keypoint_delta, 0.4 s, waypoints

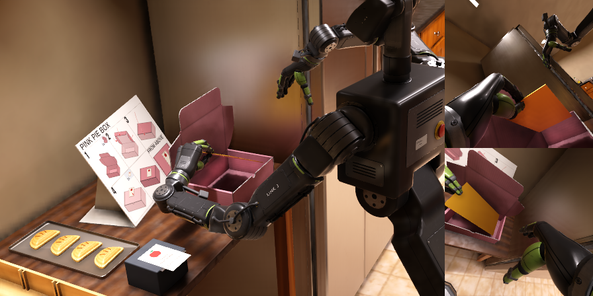R 161 694 1845, 0 100 0, -71 0 71, 96, tips 15 -12 123, 21 106 124, 4 106 125, -13 107 122, -28 104 102. L -111 809 1746, 47 28 84, -13 96 -25, 0, tips 14 -39 123, 21 -50 125, 8 -51 124, -10 -43 56, -22 -42 51. Base. Camera 992, -4 41 91, 100 9 0

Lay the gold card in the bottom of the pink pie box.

R500500500501500501501500501 L526506544493536483496539489t503478490i499513494m497513492r500500500l501501501 B500500500
